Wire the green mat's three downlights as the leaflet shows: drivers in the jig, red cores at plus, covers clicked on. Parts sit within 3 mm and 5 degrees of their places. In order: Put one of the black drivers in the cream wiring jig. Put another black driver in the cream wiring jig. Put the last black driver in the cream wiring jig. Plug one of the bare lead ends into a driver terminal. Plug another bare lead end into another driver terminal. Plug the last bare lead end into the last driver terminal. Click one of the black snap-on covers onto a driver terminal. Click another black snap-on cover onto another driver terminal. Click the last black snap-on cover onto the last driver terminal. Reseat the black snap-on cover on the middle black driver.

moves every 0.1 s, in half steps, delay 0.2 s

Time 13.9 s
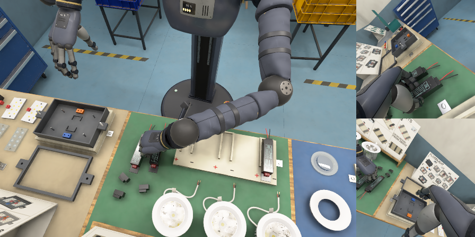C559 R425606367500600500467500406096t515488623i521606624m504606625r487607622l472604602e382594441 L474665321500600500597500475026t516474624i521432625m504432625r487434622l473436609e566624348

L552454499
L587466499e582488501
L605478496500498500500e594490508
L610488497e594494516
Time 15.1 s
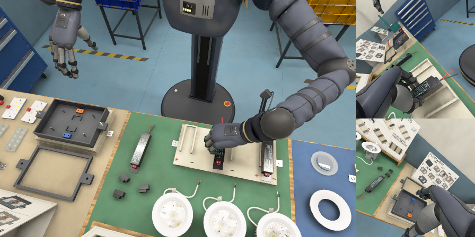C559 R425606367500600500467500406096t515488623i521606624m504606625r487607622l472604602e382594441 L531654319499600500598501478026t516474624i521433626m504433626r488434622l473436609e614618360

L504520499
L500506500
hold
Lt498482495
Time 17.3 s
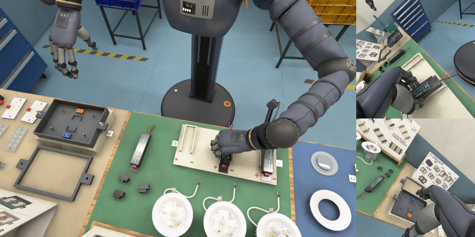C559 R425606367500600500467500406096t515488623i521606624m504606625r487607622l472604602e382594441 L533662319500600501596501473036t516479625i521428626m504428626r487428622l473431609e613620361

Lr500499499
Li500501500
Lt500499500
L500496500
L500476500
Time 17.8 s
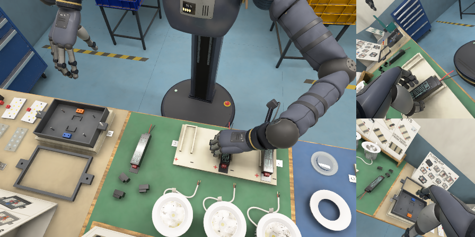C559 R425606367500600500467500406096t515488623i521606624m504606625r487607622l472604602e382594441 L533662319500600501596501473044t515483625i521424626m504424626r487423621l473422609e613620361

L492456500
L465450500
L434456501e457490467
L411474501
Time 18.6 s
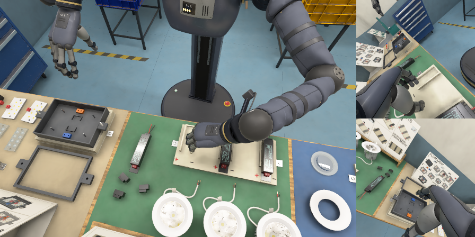C559 R425606367500600500467500406096t515488623i521606624m504606625r487607622l472604602e382594441 L511651320500600502596500473043t515482625i521425626m504424626r487423621l473422609e600619353

L396500501
L397498503498500501500
L397498503e411486487
L397498503
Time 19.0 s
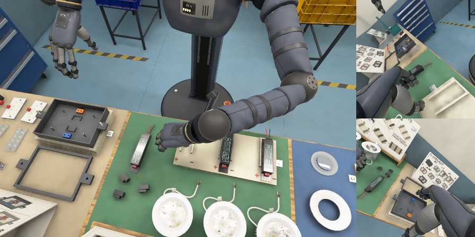C559 R425606367500600500467500406096t515488623i521606624m504606625r487607622l472604602e382594441 L488651320500600501596500472043t515482625i521425626m504424626r487423621l473422609e580620347

L401500502
L415516502498500501500
L434530501
L463534501
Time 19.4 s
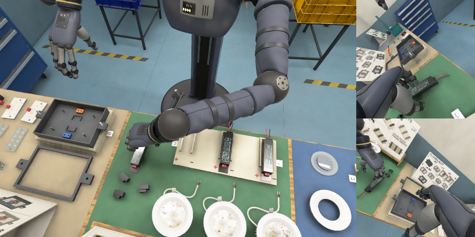C559 R425606367500600500467500406096t515488623i521606624m504606625r487607622l472604602e382594441 L466651321500600501596500472043t515482625i521425626m504424626r487423621l473422609e559617345

L488528501
L500516500
hold
hold
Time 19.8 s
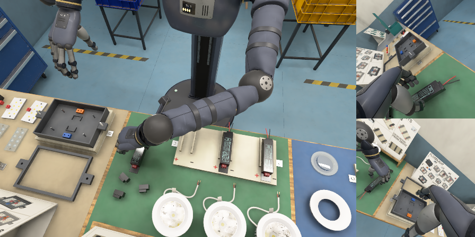C559 R425606367500600500467500406096t515488623i521606624m504606625r487607622l472604602e382594441 L458658321501600501596500472043t515482625i521425626m504424626r487423621l473422609e550618347

L500500500
L500502500
L500516500
L500530500
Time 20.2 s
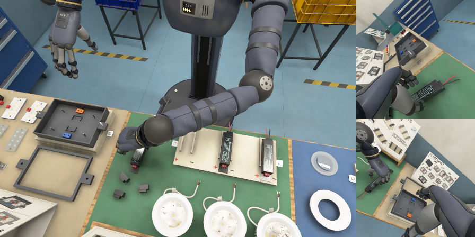C559 R425606367500600500467500406096t515488623i521606624m504606625r487607622l472604602e382594441 L458658321500600500596500472043t515482625i521425626m504424626r487423621l473422609e550618348

L500532500
L498524501
L500512500
hold
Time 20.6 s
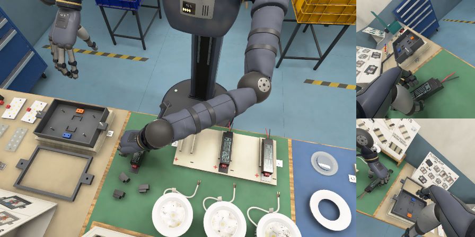C559 R425606367500600500467500406096t515488623i521606624m504606625r487607622l472604602e382594441 L458664321500600500596500472043t515482625i521425626m504424626r487423621l473422609e549621349

hold
hold
Lt500494500i500507500m500506500r500505500l500505500
hold
L500500500t500494499i500507499m500506499l500505500
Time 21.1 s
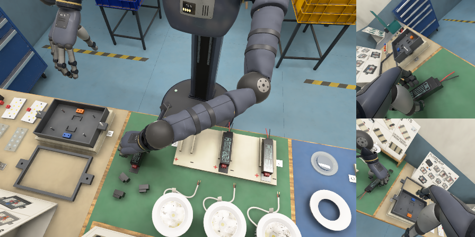C559 R425606367500600500467500406096t515488623i521606624m504606625r487607622l472604602e382594441 L458665321500600500596500472040t515481625i521426626m504425626r487424621l473423609e549621349

Lt500495499i500508499m500506499r500504500l500505500
Lt500496500m500506500r500504500l500505500
Lt500501500i499500500r500504500l500505500
Lt500496499i499502499m500500499r500508500l500506500
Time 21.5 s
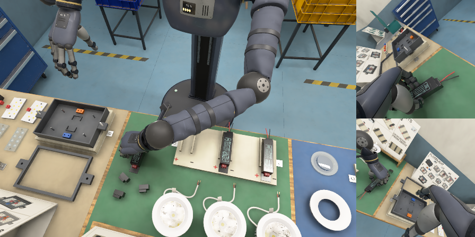C559 R425606367500600500467500406096t515488623i521606624m504606625r487607622l472604602e382594441 L458665321500600500596500472028t515476625i521434626m504433625r487430621l473430609e549621349

Lt501489498i500505499m500500499
Lt501483496i500509498m500502499r500504500
Lt501482495i500509498m500504499
L504490501t501481495i499510497m500505499l500502500
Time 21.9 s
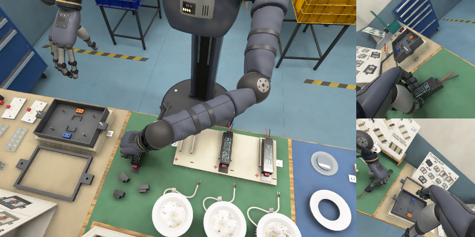C559 R425606367500600500467500406096t515488623i521606624m504606625r487607622l472604602e382594441 L458665321500600500596500472028t515476624i521434625m504433625r487435622l472436609e549621349

L509470502
L530458504500498500500i500511497r501504499
L563462509e573496487
L587474514500496500500e597502490
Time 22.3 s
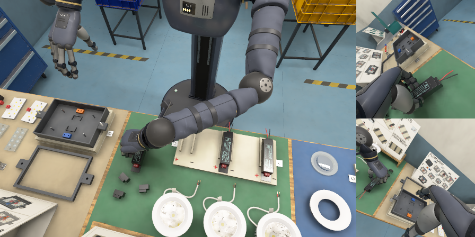C559 R425606367500600500467500406096t515488623i521606624m504606625r487607622l472604602e382594441 L460661321500600500596500473026t516475624i520434626m504434625r487435622l472438609e551620348

L596482515500496500500e604506499
L598486515500496500500
L598488515502496499500
L591492513502496499500
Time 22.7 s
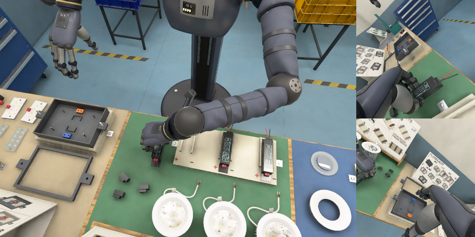C559 R425606367500600500467500406096t515488623i521606624m504606625r487607622l472604602e382594441 L479655324500600499597500475026t516475624i521434626m504434625r488435622l472438609e570621346

L578502510
L555514509502498499500
L528522504t499482495r500503499
L509520502
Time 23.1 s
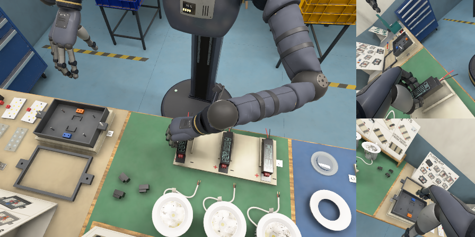C559 R425606367500600500467500406096t515488623i521606624m504606625r487607622l472604602e382594441 L498655326500600499598500478026t516475624i521434626m504434625r488435622l472438609e589622350

hold
hold
hold
L500510500498504501500
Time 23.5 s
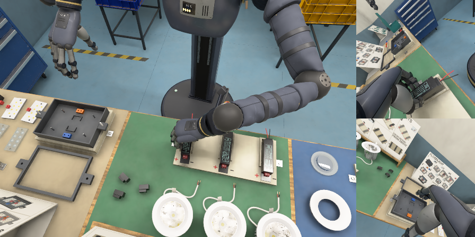C559 R425606367500600500467500406096t515488623i521606624m504606625r487607622l472604602e382594441 L500658327500600500598500479026t515475624i521434626m504434625r488435622l472438609e593623352

L498520501497508503500
L499520502
L501514502
L501508502
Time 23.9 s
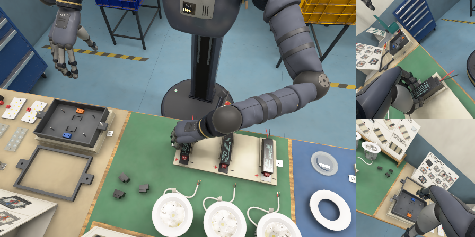C559 R425606367500600500467500406096t515488623i521606624m504606625r487607622l472604602e382594441 L500661327499600499597501475026t515475624i521434626m504434625r487435622l472438609e593624352

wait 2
L500502500t500491498i500505499m500502499r500502499
Lt500499500i500501500m500501500r500501500
Lt500501500i500498500m500498500r500498500l500498500
Lt500502500i500497500m500497500r500497500l500497500
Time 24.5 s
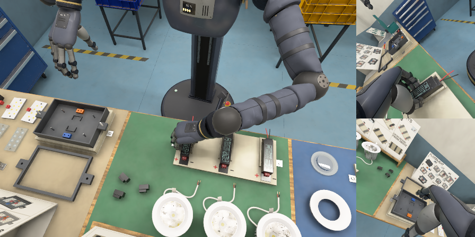C559 R425606367500600500467500406096t515488623i521606624m504606625r487607622l472604602e382594441 L500662327499600499597501475028t516476625i521433626m504434625r487434622l472438609e593625353

Lt500503500i500496500m500496500r500496500l500495500
Lt500507500i500492500m500492500r500490500l500490500
Lt500504500i500494500m500494500r500492500l500488500
Ll500490500
hold
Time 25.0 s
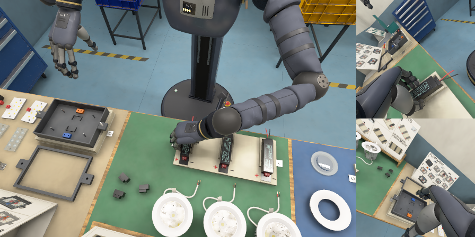C559 R425606367500600500467500406096t515488623i521606624m504606625r487607622l472604602e382594441 L500663327499600499597501475040t515481625i521427626m504427625r487427622l472429609e593625353

hold
L500488500
L500472500
L502460487
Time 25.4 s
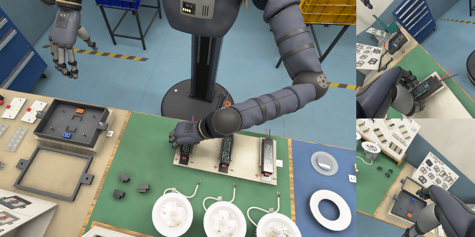C559 R425606367500600500467500406096t515488623i521606624m504606625r487607622l472604602e382594441 L500662327499600499597501475042t515482624i521425626m504425625r487424622l472422609e593625353

L506458463
L508464448
L511472445
L509480454
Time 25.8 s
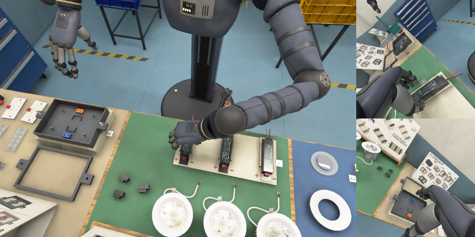C559 R425606367500600500467500406096t515488623i521606624m504606625r487607622l472604602e382594441 L501653320499600499597501475042t515482624i521425626m504425625r487424622l472422609e591621350

L506488469
L503494482
hold
hold
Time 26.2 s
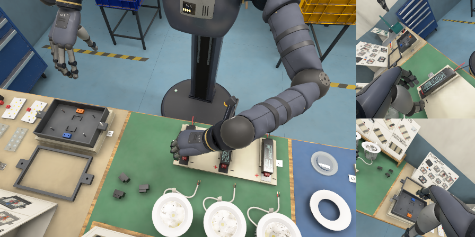C559 R425606367500600500467500406096t515488623i521606624m504606625r487607622l472604602e382594441 L502650313499600499597501475042t515482624i521425626m504425625r487424622l472422609e588619348

hold
Li499498500
Lt499507501i498491501m500510495r500506498l500501500
Lt499518501i496480501m501523480r501520487l503516497
Lt500525499i495476498m502529461r502535465l506535481
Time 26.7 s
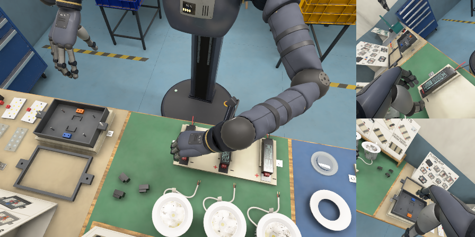C559 R425606367500600500467500406096t515488623i521606624m504606625r487607622l472604602e382594441 L502650312499600499597501475043t515482625i521423626m504425625r487424622l472422609e588618348

Lt501522497i496480496m502519457r502527456l506535463
Lm501507473r502512461l506520458
Lt500506499r501502483l502505474
Li500499500m500500497l500500489
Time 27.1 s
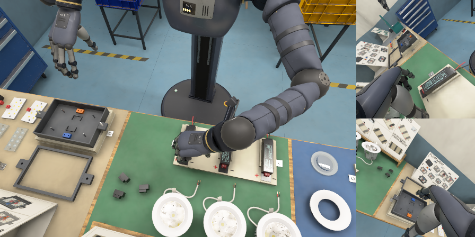C559 R425606367500600500467500406096t515488623i521606624m504606625r487607622l472604602e382594441 L502650312499600499597501475069t515510623i516395624m506456578r490460574l479462573e588618348

Lr500500498
Lr500499496l500500498
L500498500l500500498
L504498499t500489502i500508502r500500498l500499497
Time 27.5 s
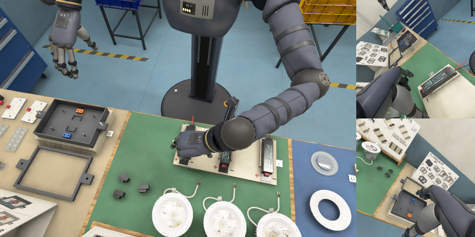C559 R425606367500600500467500406096t515488623i521606624m504606625r487607622l472604602e382594441 L502650312499600499597501475072t515512623i515394624m506456575r490460569l479462562e588618348

L510498499499502504500i500512502l500499498
L516514485500502506500t500488501i500512501e514500504
L519540457500502508500t500491497i499512494
L516552435501502510500t500491493i500511489
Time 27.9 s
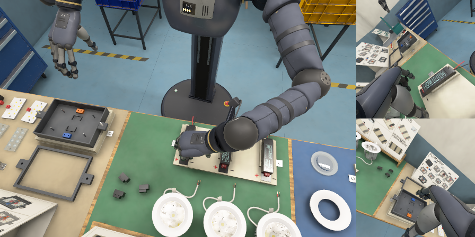C559 R425606367500600500467500406096t515488623i521606624m504606625r487607622l472604602e382594441 L504650312497600498597503474057t515502625i516404626m506456575r490460566l479461560e589618349

L509552424500502508500t500490487i501512483
L505544426498502507500t500490485i501510488
L502538435t501489489i501510494
L499532454499500502500t501488494i501510499
